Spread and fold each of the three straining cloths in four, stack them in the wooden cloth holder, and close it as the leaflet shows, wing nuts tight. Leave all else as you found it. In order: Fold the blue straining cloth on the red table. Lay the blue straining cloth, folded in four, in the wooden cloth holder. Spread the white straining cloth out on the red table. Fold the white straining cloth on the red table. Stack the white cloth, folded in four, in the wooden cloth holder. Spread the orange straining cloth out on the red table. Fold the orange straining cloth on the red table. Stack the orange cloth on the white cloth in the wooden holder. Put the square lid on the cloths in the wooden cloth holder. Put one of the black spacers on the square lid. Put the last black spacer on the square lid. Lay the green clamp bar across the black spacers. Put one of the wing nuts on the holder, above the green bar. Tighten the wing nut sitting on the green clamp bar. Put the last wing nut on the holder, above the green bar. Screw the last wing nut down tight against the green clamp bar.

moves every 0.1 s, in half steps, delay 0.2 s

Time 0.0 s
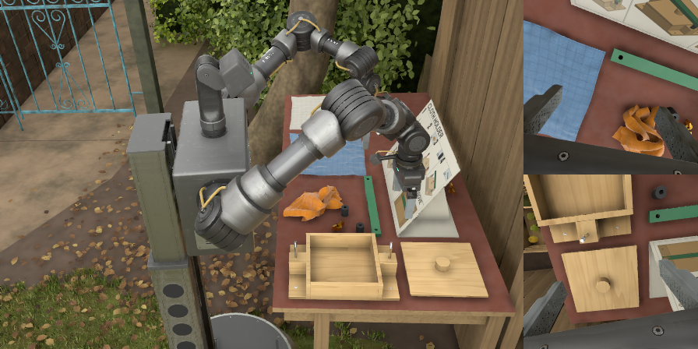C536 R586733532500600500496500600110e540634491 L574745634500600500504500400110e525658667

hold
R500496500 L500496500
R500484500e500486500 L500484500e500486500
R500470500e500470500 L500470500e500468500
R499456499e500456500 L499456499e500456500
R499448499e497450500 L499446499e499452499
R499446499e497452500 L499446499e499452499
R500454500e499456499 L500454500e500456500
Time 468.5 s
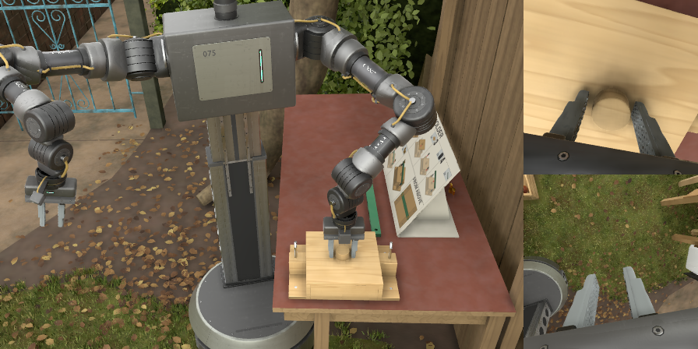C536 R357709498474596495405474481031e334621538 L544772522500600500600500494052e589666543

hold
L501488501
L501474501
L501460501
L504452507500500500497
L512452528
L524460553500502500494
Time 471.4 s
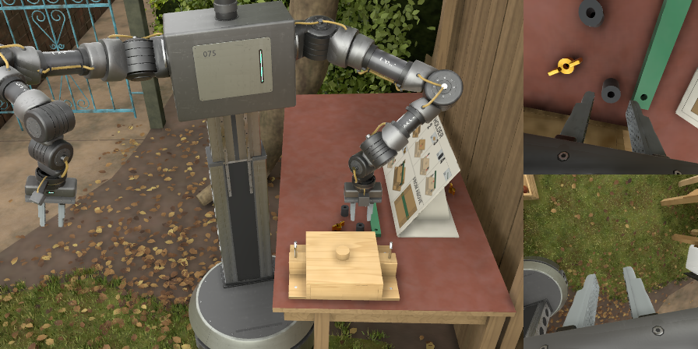C536 R358709498474596495405474481031e334621538 L564776565500600500600500493039e615670574

L500538500e490518493
L500536500e490518493
L500528500
L500520500
hold
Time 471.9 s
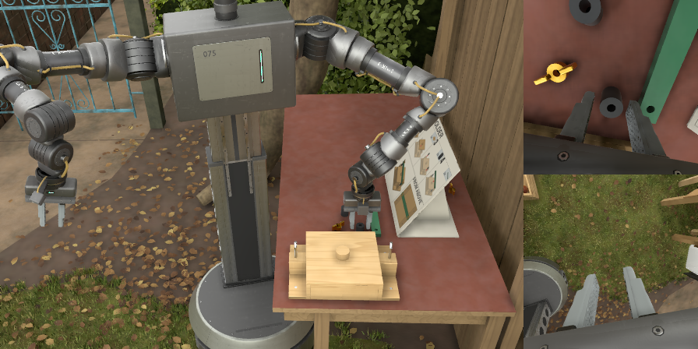C536 R358709498474596495405474481031e334621538 L564785565500600500600500493039e613674573

L500504500
hold
hold
hold
L500500500500500500461
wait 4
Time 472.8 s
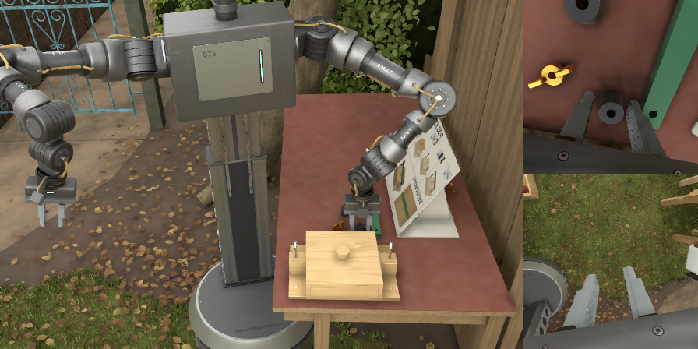C536 R358709498474596495405474481031e334621538 L564787564500600500600500493038e612676573

hold
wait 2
L500484500
L500466500
L500448500
L500436500
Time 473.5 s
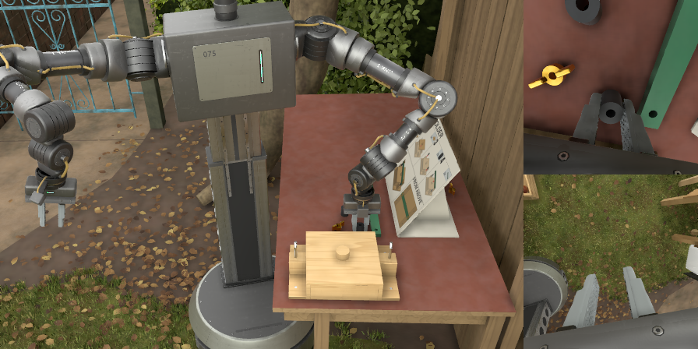C536 R358709498474596495405474481031e334621538 L564786564500600500600500493023e613676573

L501426496
L505422489
L511418471
L516416454e505430486
L521428443
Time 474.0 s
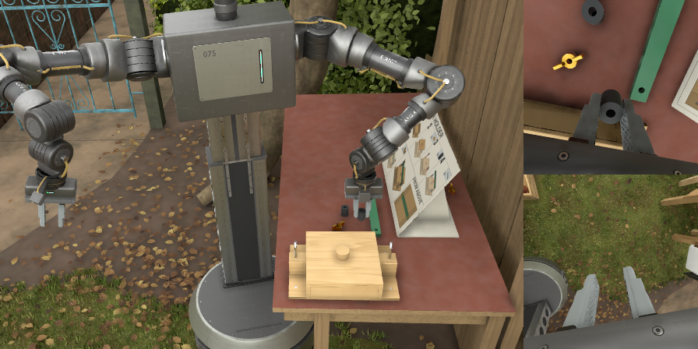C536 R358709498474596495405473481031e334621538 L564769563500600499600500493023e616665574

L521444437
L521460429
L524472423
L525478419
L525482416
